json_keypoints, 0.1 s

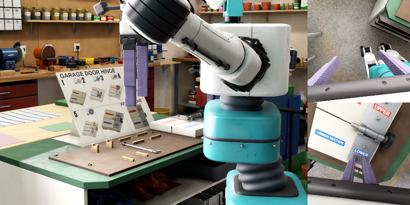R 137 -640 63, 0 0 -100, -25 -97 0, 19. L 280 220 283, 0 0 -100, 0 -100 0, 128. Base. Camera 85 1201 437, 16 -97 -17, -99 -16 0
{"right": {"points": [137.2, -639.9, 182.6, 142.4, -621.2, 62.6, 132.6, -659.1, 62.7]}, "left": {"points": [280.0, 219.8, 403.2, 280.0, 145.8, 283.2, 280.0, 293.8, 283.2]}, "base": [0.0, 0.0, 0.000]}

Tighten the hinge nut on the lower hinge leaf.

{"right": {"points": [137.1, -640.2, 182.6, 132.4, -621.3, 62.6, 142.5, -659.1, 62.7]}, "base": [-0.1, 0.0, 0.000]}
